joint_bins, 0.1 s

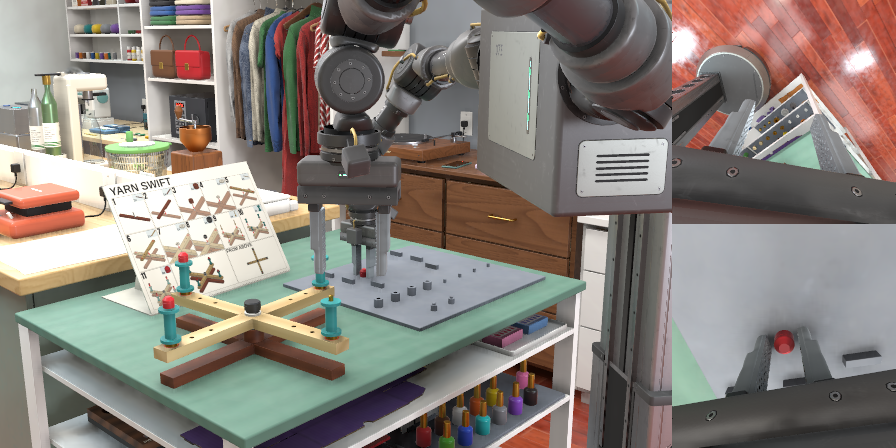R joints 69 83 -127 77 -32 9 48, 251 -707 22, 0 0 -100, -67 75 0, 29. L joints 120 40 -114 134 -71 14 76, 401 259 335, 0 0 -100, 96 -27 0, 60. Torso joints 895. Base. Camera 509 1137 600, -10 -97 -24, -99 11 -1

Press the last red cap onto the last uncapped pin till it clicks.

128 128 128 128 128 128 128 0 128 128 128 128 128 128 128 139 128 128 128 128
